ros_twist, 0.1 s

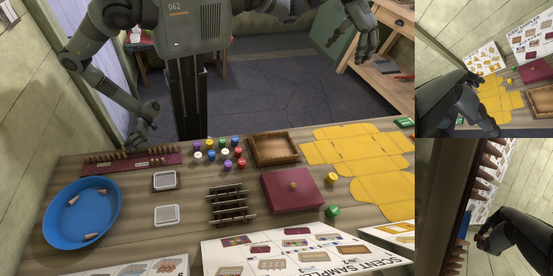R 232 -360 891, 37 -91 -20, 90 30 31, 1, tips 16 33 124, 24 58 125, 6 43 70, -13 40 63. L 371 420 1226, 1 0 -100, -98 -17 -1, 96, tips 17 13 122, 29 -106 123, 6 -107 125, -18 -107 121. Base. Camera 796 -207 1551, -59 21 -78, 35 94 -1

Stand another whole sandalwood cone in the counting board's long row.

right_twist: {linear: {x: -0.006, y: 0.006, z: -0.089}, angular: {x: -0.13, y: -0.12, z: 0.12}}
right_gripper: {position: 0.000}
right_thumb: {thumb_x: 0.000, thumb_y: 0.000, thumb_z: 0.000}
right_index: {index_x: 0.000, index_y: 0.000, index_z: 0.000}
right_middle: {middle_x: 0.000, middle_y: 0.000, middle_z: 0.000}
right_ring: {ring_x: 0.000, ring_y: 0.000, ring_z: 0.000}
left_twist: {linear: {x: 0.000, y: 0.000, z: 0.000}, angular: {x: 0.00, y: 0.00, z: 0.00}}
left_gripper: {position: 0.096}
left_thumb: {thumb_x: 0.000, thumb_y: 0.000, thumb_z: 0.000}
left_index: {index_x: 0.000, index_y: 0.000, index_z: 0.000}
left_middle: {middle_x: 0.000, middle_y: 0.000, middle_z: 0.000}
left_ring: {ring_x: 0.000, ring_y: 0.000, ring_z: 0.000}
cmd_vel: {linear: {x: 0.000, y: 0.000}, angular: {z: 0.00}}
